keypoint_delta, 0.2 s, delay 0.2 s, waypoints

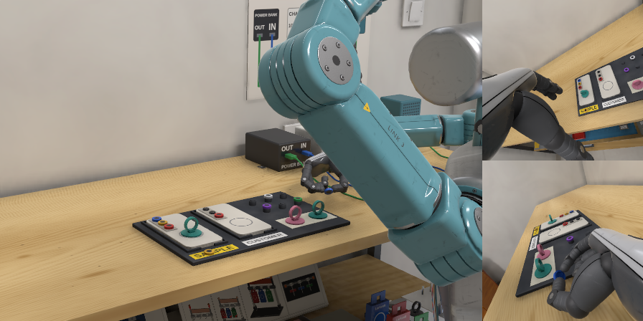R 186 490 1463, 11 47 -88, -99 0 -12, 5, tips 17 31 106, 18 59 108, 6 44 67. L 128 206 1152, 0 100 0, 86 0 -52, 96, tips 15 12 123, 21 -106 124, 4 -106 125. Base. Camera 1373, 0 28 96, 100 -2 0

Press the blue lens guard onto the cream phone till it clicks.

R452497523431506497441506511t500501499i501498499m500500500 L500500500 B500500500
